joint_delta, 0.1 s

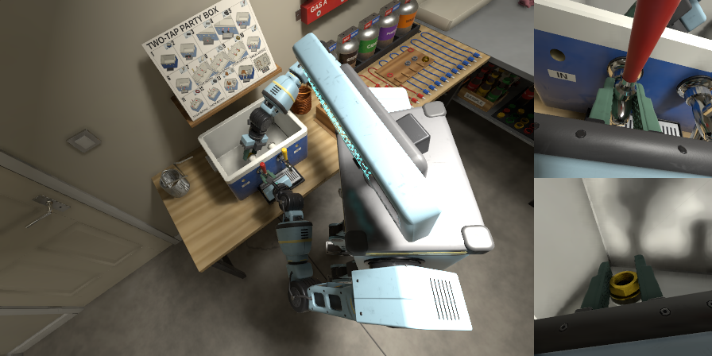R joints 107 70 -117 112 77 -39 -79, 474 -326 147, 41 28 -87, -70 -51 -50, 30. L joints 48 2 -76 101 -3 -48 -138, 387 -219 163, 55 -75 -37, -80 -60 1, 23. Torso joints 501. Base. Camera 207 273 1079, 17 -46 -87, -99 -5 -16

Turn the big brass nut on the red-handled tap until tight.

R514466501477542429489470 L502501500498504503499478 B500500500
